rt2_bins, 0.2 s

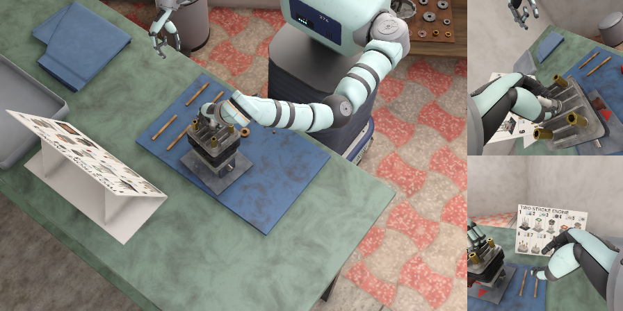R 528 -221 313, 19 59 -79, 95 -31 0, 19, tips 13 17 105, 13 61 106, 5 37 62. L 607 -6 241, 0 -1 -100, -10 99 -1, 16, tips 13 -26 104, 20 -54 105, 5 -54 105. Base. Camera 1277 623 1719, -37 -31 -87, -62 79 -2

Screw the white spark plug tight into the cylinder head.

0 128 128 128 128 128 128 193 128 128 128 128 128 128 128 128 128 128 128 128 127 128 123 251 128 128 128 128 128 128 128 128 128 128 128 128
